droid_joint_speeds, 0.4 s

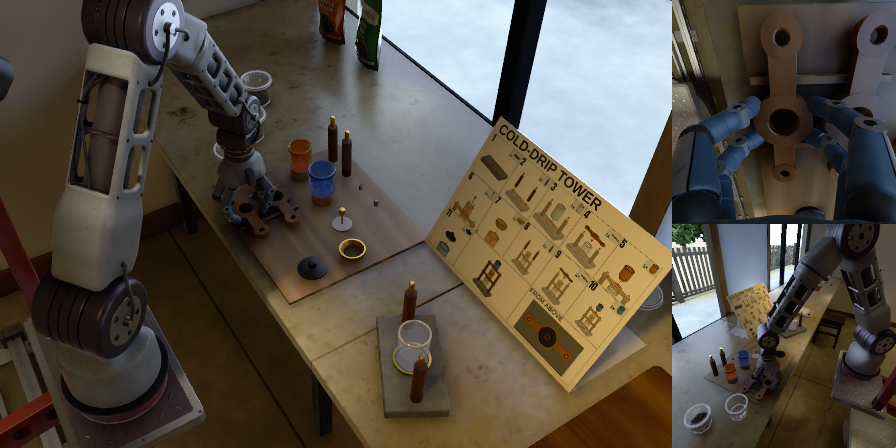R joints -36 29 121 1 30 35, 683 275 29, -1 0 -100, 100 0 -1, 42, tips 20 -29 146, 18 29 146, -18 28 146, -18 -29 146. Torso joints 315. Base. Camera 279 -761 1089, 36 60 -71, 85 -52 0

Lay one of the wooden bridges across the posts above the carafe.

[0.19, -0.27, 0.07, 0.00, 0.20, -0.09, 0.78, 0.000, 0.000, 0.000, 0.000, 0.001, 0.003, 0.000, 0.000, 0.000, 0.000, 0.000, 0.000, 0.000, 0.000, 0.000, 0.000]
